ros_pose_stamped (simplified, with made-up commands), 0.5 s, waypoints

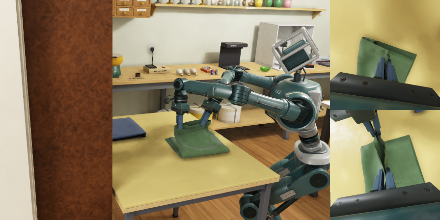R 482 189 919, 36 40 -84, 56 -82 -15, 7. L 586 266 916, -4 15 -99, 56 -81 -15, 7. Base. Camera 350 1912 1554, 18 -93 -32, -98 -20 5
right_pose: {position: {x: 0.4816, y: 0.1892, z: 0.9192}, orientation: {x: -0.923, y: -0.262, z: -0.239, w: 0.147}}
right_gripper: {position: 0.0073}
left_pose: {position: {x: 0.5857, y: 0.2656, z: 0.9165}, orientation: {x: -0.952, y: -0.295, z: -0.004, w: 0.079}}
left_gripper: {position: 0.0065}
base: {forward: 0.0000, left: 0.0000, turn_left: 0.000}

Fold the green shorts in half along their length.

right_pose: {position: {x: 0.4813, y: 0.1889, z: 0.9198}, orientation: {x: -0.923, y: -0.262, z: -0.239, w: 0.148}}
right_gripper: {position: 0.0047}
left_pose: {position: {x: 0.5859, y: 0.2657, z: 0.9169}, orientation: {x: -0.952, y: -0.295, z: -0.005, w: 0.079}}
left_gripper: {position: 0.0048}
base: {forward: 0.0447, left: -0.0676, turn_left: 0.001}
